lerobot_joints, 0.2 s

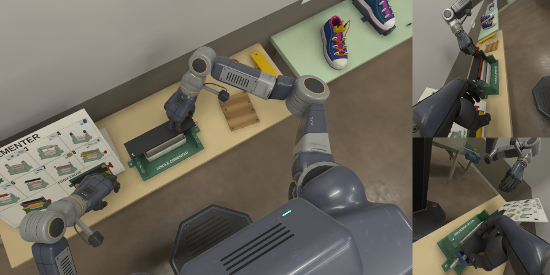R joints 34 73 -82 74 106 -82 -73, 477 -83 1002, 0 0 -100, -35 94 0, 43, tips 17 15 125, 24 73 126, 6 73 125, -10 40 66, -21 39 59. L joints 81 47 -70 120 78 -94 -32, 361 219 1041, 0 0 -100, -51 86 0, 34, tips 15 -22 125, 21 -71 126, 4 -71 126, -12 -72 122, -27 -74 109. Torso joints 661. Base. Camera 140 46 1908, 26 -18 -95, -49 -87 2
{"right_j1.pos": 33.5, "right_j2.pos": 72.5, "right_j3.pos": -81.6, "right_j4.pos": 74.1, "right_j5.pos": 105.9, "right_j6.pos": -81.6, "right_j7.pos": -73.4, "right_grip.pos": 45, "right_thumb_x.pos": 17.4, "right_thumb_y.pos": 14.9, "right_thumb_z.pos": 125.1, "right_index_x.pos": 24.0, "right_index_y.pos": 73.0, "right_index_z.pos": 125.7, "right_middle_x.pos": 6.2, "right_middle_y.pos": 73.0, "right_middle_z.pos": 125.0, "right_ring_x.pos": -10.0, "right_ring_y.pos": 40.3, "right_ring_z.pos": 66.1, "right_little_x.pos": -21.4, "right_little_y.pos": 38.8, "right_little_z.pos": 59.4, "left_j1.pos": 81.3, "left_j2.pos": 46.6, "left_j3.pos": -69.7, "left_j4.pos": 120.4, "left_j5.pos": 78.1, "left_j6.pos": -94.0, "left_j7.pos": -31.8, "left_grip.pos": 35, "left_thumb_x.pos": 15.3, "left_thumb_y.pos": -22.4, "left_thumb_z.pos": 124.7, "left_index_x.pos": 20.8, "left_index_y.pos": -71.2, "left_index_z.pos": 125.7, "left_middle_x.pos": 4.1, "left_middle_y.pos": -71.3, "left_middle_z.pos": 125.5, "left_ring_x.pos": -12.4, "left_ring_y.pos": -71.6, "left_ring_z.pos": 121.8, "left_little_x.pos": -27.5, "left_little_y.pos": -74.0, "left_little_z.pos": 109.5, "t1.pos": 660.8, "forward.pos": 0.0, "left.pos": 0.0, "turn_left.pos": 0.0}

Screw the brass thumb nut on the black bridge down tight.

{"right_j1.pos": 29.6, "right_j2.pos": 73.3, "right_j3.pos": -81.4, "right_j4.pos": 70.4, "right_j5.pos": 106.6, "right_j6.pos": -80.7, "right_j7.pos": -73.6, "right_grip.pos": 36, "right_thumb_x.pos": 15.9, "right_thumb_y.pos": 23.2, "right_thumb_z.pos": 123.9, "right_index_x.pos": 24.0, "right_index_y.pos": 73.0, "right_index_z.pos": 125.7, "right_middle_x.pos": 6.2, "right_middle_y.pos": 73.3, "right_middle_z.pos": 125.0, "right_ring_x.pos": -10.0, "right_ring_y.pos": 40.3, "right_ring_z.pos": 66.0, "right_little_x.pos": -20.7, "right_little_y.pos": 39.0, "right_little_z.pos": 58.7, "left_j1.pos": 81.0, "left_j2.pos": 46.6, "left_j3.pos": -69.7, "left_j4.pos": 120.0, "left_j5.pos": 78.0, "left_j6.pos": -93.9, "left_j7.pos": -31.9, "left_grip.pos": 35, "left_thumb_x.pos": 15.3, "left_thumb_y.pos": -22.5, "left_thumb_z.pos": 124.7, "left_index_x.pos": 20.8, "left_index_y.pos": -71.2, "left_index_z.pos": 125.7, "left_middle_x.pos": 4.2, "left_middle_y.pos": -70.8, "left_middle_z.pos": 125.7, "left_ring_x.pos": -12.4, "left_ring_y.pos": -71.8, "left_ring_z.pos": 122.0, "left_little_x.pos": -27.4, "left_little_y.pos": -74.1, "left_little_z.pos": 109.5, "t1.pos": 660.8, "forward.pos": 0.2, "left.pos": -0.1, "turn_left.pos": 0.0}
